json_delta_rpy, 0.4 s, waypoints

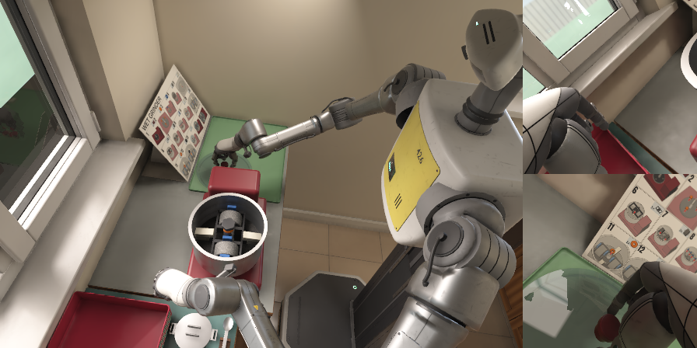R 611 -378 46, 0 0 -100, 100 -7 0, 27, tips 14 21 134, 16 81 135, 7 47 81, -11 44 72. L 631 222 202, 17 -6 -98, -93 33 -17, 60, tips 10 2 134, 16 -103 136, 7 -46 80, -11 -43 71. Base. Camera 433 550 1101, 2 -65 -76, -99 -12 8

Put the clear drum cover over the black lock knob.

{"right": {"position": {"x": 0.5, "y": 0.1, "z": 0.3}, "rotation": {"roll": -0.1, "pitch": -0.1, "yaw": 0.0}, "grip": 0.18, "thumb": {"thumb_x": 1.0, "thumb_y": 6.7, "thumb_z": 0.0}, "index": {"index_x": 0.5, "index_y": -7.2, "index_z": 0.0}, "middle": {"middle_x": 0.0, "middle_y": 0.1, "middle_z": -0.8}, "ring": {"ring_x": 0.0, "ring_y": 0.0, "ring_z": -0.6}}, "left": {"position": {"x": -0.4, "y": 0.6, "z": 0.0}, "rotation": {"roll": -0.1, "pitch": 0.0, "yaw": 0.0}, "thumb": {"thumb_x": -0.1, "thumb_y": -0.6, "thumb_z": 0.0}, "middle": {"middle_x": 0.0, "middle_y": 0.1, "middle_z": -0.9}, "ring": {"ring_x": 0.0, "ring_y": -0.4, "ring_z": 0.3}}, "base": {"forward": -0.3, "left": 0.2, "turn_left": 0.0}}
